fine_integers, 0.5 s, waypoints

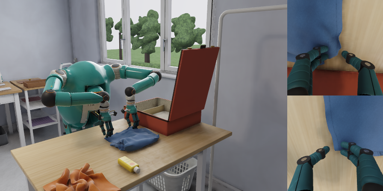R 431 -103 31, 3 0 -100, 100 1 3, 27, tips 0 -23 146, 12 22 146, -12 21 146. L 421 108 29, 4 1 -100, -100 -1 -4, 33, tips 0 25 145, 12 -25 147, -12 -25 146. Base. Camera 1625 -822 624, -73 63 -25, 65 76 -1
43131,-10279,3062,21983,22123,415,2737,0,-2287,14554,1152,2195,14614,-1152,2125,14646,42141,10796,2885,-22029,21911,-398,3344,0,2541,14513,1152,-2541,14679,-1151,-2486,14629,0,0,0

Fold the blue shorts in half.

43090,-10207,2290,21984,22114,447,2813,0,-2300,14526,1152,2239,14625,-1151,2172,14657,42108,10941,2152,-22012,21904,-416,3329,0,2570,14521,1151,-2547,14628,-1152,-2397,14589,5,14,1
